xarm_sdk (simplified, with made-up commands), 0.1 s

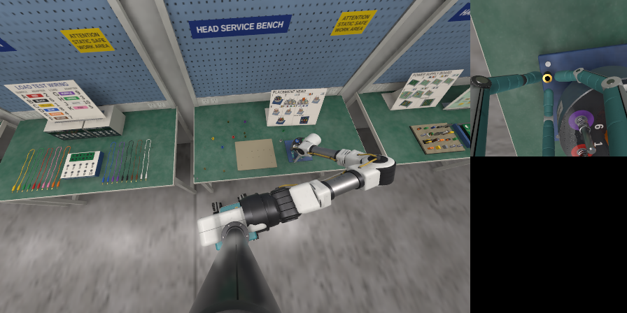R 313 -574 49, 0 0 -100, 68 -74 0, 21, tips 0 -17 199, 15 8 200, -14 8 199. Base. Camera 29 -28 1181, 35 -9 -93, -26 -96 -1
arm.set_servo_cartesian([312.5, -573.5, 49.3, -179.8, -0.1, 42.5])
arm.set_gripper_position(100)
arm.move_thumb(0.0, -16.8, 199.4)
arm.move_index(14.7, 8.0, 199.6)
arm.move_middle(-14.5, 8.3, 199.1)
base.move(0.0, 0.0, 0.0)

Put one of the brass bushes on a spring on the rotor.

arm.set_servo_cartesian([312.7, -574.0, 46.1, -180.0, -0.1, 42.6])
arm.set_gripper_position(101)
arm.move_index(14.8, 8.0, 199.6)
arm.move_middle(-14.5, 8.4, 199.1)
base.move(-0.1, 0.0, 0.0)
